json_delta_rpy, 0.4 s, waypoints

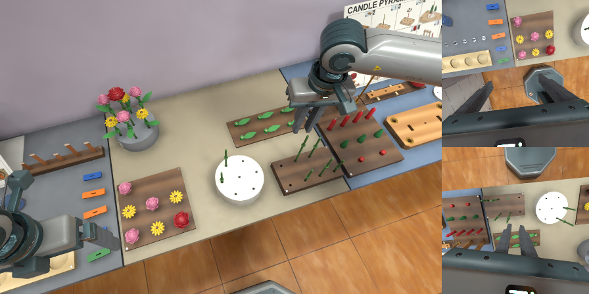R 595 -207 221, 2 1 -100, 22 97 1, 22. L 442 354 245, 0 0 -100, 0 -100 0, 128. Base. Camera 298 90 793, 47 -12 -88, -29 -96 -2

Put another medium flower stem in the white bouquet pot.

{"right": {"position": {"x": -9.9, "y": -74.6, "z": -47.1}, "rotation": {"roll": -0.2, "pitch": 0.9, "yaw": 0.7}}, "left": {"position": {"x": 0.1, "y": 0.0, "z": 0.0}, "rotation": {"roll": 0.1, "pitch": 0.0, "yaw": 0.0}}, "base": {"forward": 0.0, "left": 0.3, "turn_left": 0.0}}
